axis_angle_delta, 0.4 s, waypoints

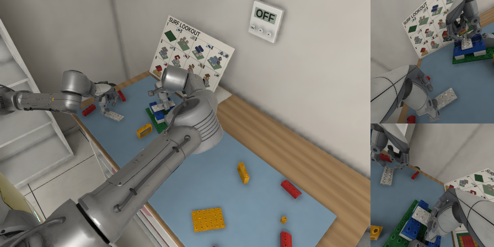R 706 136 872, 1 -2 -100, 43 90 -1, 6, tips 17 35 123, 19 66 124, 7 48 69, -11 46 61. L 551 298 857, 1 0 -100, -96 -28 -1, 11, tips 16 -31 122, 18 -70 124, 7 -47 80, -11 -44 72. Base. Camera 182 -453 1585, 51 46 -73, 66 -75 0

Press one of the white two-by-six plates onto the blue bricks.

right position: 0.2 0.0 -0.1; rotation: -0.86 0.47 0.19 0.1; gripper: 0.0; thumb: 0.1 0.9 -0.3; index: 0.1 -0.9 -0.3; middle: 0.0 0.0 -0.1; ring: 0.0 0.0 0.0
left position: 0.0 0.0 0.0; gripper: 1.1; thumb: 0.0 0.0 0.0; index: 0.0 0.0 0.0; middle: 0.0 0.0 0.1; ring: 0.0 0.0 0.0
base: 0.0 0.0 0.0
